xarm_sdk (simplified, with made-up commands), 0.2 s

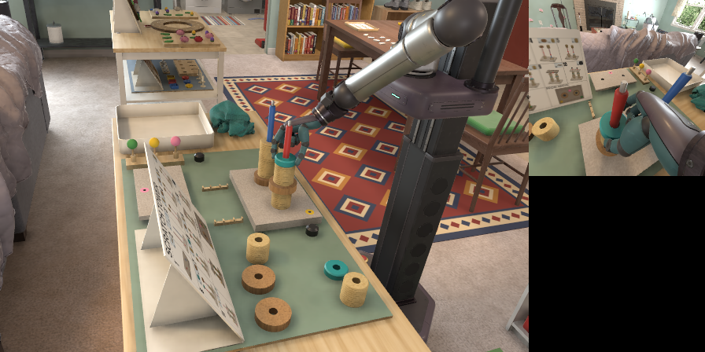R 452 71 195, 32 35 -88, 74 -67 0, 35, tips 15 13 125, 15 82 125, 6 45 63, -10 43 56, -22 41 51. Base. Camera 881 1063 773, -30 -81 -51, -95 31 8
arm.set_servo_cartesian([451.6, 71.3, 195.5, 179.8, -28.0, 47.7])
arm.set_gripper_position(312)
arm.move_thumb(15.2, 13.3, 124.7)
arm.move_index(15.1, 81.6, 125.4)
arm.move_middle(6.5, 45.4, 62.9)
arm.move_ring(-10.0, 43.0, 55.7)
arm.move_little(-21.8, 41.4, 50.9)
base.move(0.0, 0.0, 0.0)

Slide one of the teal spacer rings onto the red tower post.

arm.set_servo_cartesian([451.8, 71.3, 195.7, 179.8, -28.0, 47.7])
arm.set_gripper_position(303)
arm.move_thumb(14.7, 12.2, 124.7)
arm.move_index(15.1, 82.2, 125.4)
arm.move_middle(6.5, 44.6, 63.5)
arm.move_ring(-10.2, 43.3, 55.5)
arm.move_little(-21.4, 41.4, 50.9)
base.move(-0.1, 0.0, 0.0)
